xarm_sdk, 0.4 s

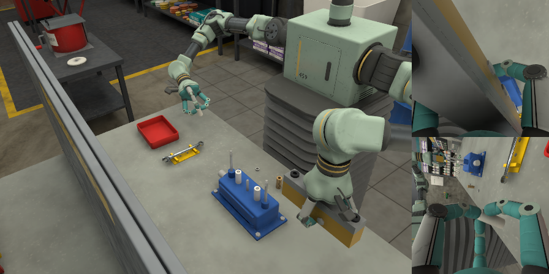R 370 -305 107, 20 94 -29, -33 -21 -92, 10, tips 0 -7 131, 14 7 132, -14 8 132. L 465 351 185, 3 0 -100, 100 0 3, 27, tips 0 21 133, 19 -11 132, -19 -11 133. Base. Camera 893 621 777, -40 -69 -60, -83 55 -7
right.set_servo_cartesian([369.9, -305.0, 106.8, -107.5, 15.4, -16.9])
right.set_gripper_position(61)
right.move_thumb(0.0, -7.5, 131.1)
right.move_index(13.8, 7.3, 131.9)
right.move_middle(-14.3, 7.7, 131.9)
left.set_servo_cartesian([464.7, 351.5, 185.1, 178.0, 0.1, 90.2])
left.set_gripper_position(161)
left.move_thumb(0.0, 21.4, 132.7)
left.move_index(18.5, -10.8, 132.1)
left.move_middle(-18.6, -11.0, 132.7)
base.move(0.0, 0.0, 0.0)

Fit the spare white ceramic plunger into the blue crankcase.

right.set_servo_cartesian([347.7, -298.7, 63.8, -100.9, 0.0, -12.0])
right.set_gripper_position(0)
right.move_thumb(0.0, -2.9, 127.8)
right.move_index(3.4, 4.2, 125.7)
right.move_middle(-3.2, 4.4, 125.7)
left.set_servo_cartesian([464.0, 350.9, 192.5, 177.7, 0.1, 90.2])
left.set_gripper_position(72)
left.move_thumb(0.0, 15.5, 127.9)
left.move_index(15.9, -7.6, 128.9)
left.move_middle(-15.5, -6.5, 129.1)
base.move(0.1, 0.0, 0.0)
